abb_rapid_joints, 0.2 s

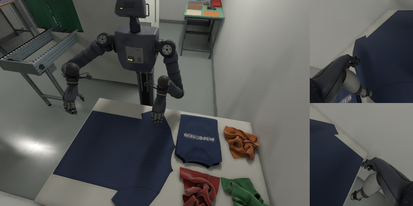R joints 50 50 -35 118 48 -94 43, 535 -246 1077, 0 0 -100, 100 3 0, 90, tips 15 -6 124, 21 98 125, 4 100 125, -12 100 122, -28 100 105. L joints 19 20 -6 132 22 -109 16, 465 221 1012, 0 0 -100, -100 9 0, 90, tips 15 6 124, 21 -99 125, 4 -100 125, -12 -100 122, -28 -100 105. Torso joints 753. Base. Camera 1014 327 1767, -65 -13 -75, -20 98 -1
T_ROB_R: MoveAbsJ [49.8,49.7,-35.3,118.4,48.2,-94.0,42.6], vmax, fine, tool0;
T_ROB_R: g_MoveTo 89.7;
T_ROB_R: Set_thumb [15.1,-5.7,124.0];
T_ROB_R: Set_index [21.0,98.3,125.4];
T_ROB_R: Set_middle [4.0,99.8,125.3];
T_ROB_R: Set_ring [-12.5,99.9,121.7];
T_ROB_R: Set_little [-28.2,100.1,104.6];
T_ROB_L: MoveAbsJ [18.9,20.4,-6.3,132.1,21.6,-109.2,16.1], vmax, fine, tool0;
T_ROB_L: g_MoveTo 89.9;
T_ROB_L: Set_thumb [15.2,5.7,124.1];
T_ROB_L: Set_index [21.0,-98.5,125.3];
T_ROB_L: Set_middle [4.0,-99.7,125.3];
T_ROB_L: Set_ring [-12.5,-100.1,121.7];
T_ROB_L: Set_little [-28.3,-100.1,104.6];
Set_torso [753.2];
Set_base [0.0,0.0,0.0];

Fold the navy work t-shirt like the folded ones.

T_ROB_R: MoveAbsJ [41.5,54.7,-34.1,123.8,47.4,-88.2,43.1], vmax, fine, tool0;
T_ROB_R: g_MoveTo 66.9;
T_ROB_R: Set_thumb [15.1,8.1,124.5];
T_ROB_R: Set_index [21.0,86.1,125.3];
T_ROB_R: Set_middle [4.0,88.1,125.3];
T_ROB_R: Set_ring [-12.5,88.2,121.7];
T_ROB_R: Set_little [-27.2,92.2,108.0];
T_ROB_L: MoveAbsJ [12.5,22.0,-5.2,132.4,25.2,-102.4,11.0], vmax, fine, tool0;
T_ROB_L: g_MoveTo 67.1;
T_ROB_L: Set_thumb [15.2,-8.0,124.5];
T_ROB_L: Set_index [21.0,-86.3,125.7];
T_ROB_L: Set_middle [4.0,-88.0,125.3];
T_ROB_L: Set_ring [-12.5,-88.3,121.6];
T_ROB_L: Set_little [-27.2,-92.2,108.0];
